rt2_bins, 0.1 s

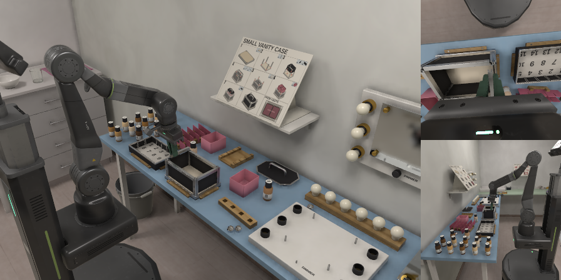R 376 -108 119, 14 0 -99, 2 100 1, 10. Base. Camera -386 -1127 908, 60 63 -50, 73 -69 0

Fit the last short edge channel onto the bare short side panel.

0 127 132 126 127 121 128 255 128 128 128
